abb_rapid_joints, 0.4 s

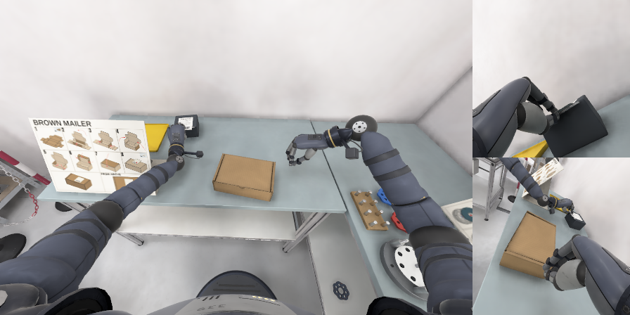R joints 35 43 -24 97 90 -81 -39, 513 -196 1002, -6 21 -98, 35 92 18, 0, tips 14 42 123, 22 51 126, 4 50 125, -13 51 122, -27 53 109. L joints 41 26 -55 55 -80 -39 133, 777 284 933, 87 13 -47, -46 -7 -88, 0, tips 15 -40 123, 17 -51 125, 6 -44 67, -9 -40 60, -21 -40 54. Torso joints 758. Base. Head 1 49. Camera 129 2 1467, 65 2 -76, 2 -100 0
T_ROB_R: MoveAbsJ [35.1,42.8,-23.8,97.3,89.5,-80.7,-38.5], vmax, fine, tool0;
T_ROB_R: g_MoveTo 0.0;
T_ROB_R: Set_thumb [14.4,41.7,123.3];
T_ROB_R: Set_index [21.8,51.2,125.5];
T_ROB_R: Set_middle [3.9,49.6,124.9];
T_ROB_R: Set_ring [-12.6,51.1,121.6];
T_ROB_R: Set_little [-27.1,53.3,109.1];
T_ROB_L: MoveAbsJ [41.2,26.3,-54.7,54.7,-80.5,-39.4,132.7], vmax, fine, tool0;
T_ROB_L: g_MoveTo 0.0;
T_ROB_L: Set_thumb [15.4,-39.9,123.3];
T_ROB_L: Set_index [17.1,-50.9,125.5];
T_ROB_L: Set_middle [6.3,-43.6,67.4];
T_ROB_L: Set_ring [-9.4,-40.3,59.9];
T_ROB_L: Set_little [-21.0,-39.6,53.9];
Set_torso [758.4];
Set_base [0.0,0.0,0.0];
Set_head [1.4,49.1];

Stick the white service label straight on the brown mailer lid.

T_ROB_R: MoveAbsJ [35.3,42.7,-23.9,97.1,89.5,-80.7,-38.6], vmax, fine, tool0;
T_ROB_R: Set_thumb [14.8,43.3,122.8];
T_ROB_R: Set_index [21.5,49.0,124.7];
T_ROB_R: Set_middle [4.0,49.1,124.7];
T_ROB_R: Set_ring [-12.6,50.5,121.5];
T_ROB_R: Set_little [-27.1,53.6,109.1];
T_ROB_L: MoveAbsJ [37.0,30.9,-50.9,68.2,-71.6,-39.5,120.2], vmax, fine, tool0;
T_ROB_L: g_MoveTo 0.4;
T_ROB_L: Set_thumb [17.1,-57.6,115.4];
T_ROB_L: Set_index [20.9,-28.8,114.8];
T_ROB_L: Set_middle [6.3,-43.6,64.4];
T_ROB_L: Set_ring [-10.4,-41.3,56.9];
T_ROB_L: Set_little [-21.0,-40.6,51.9];
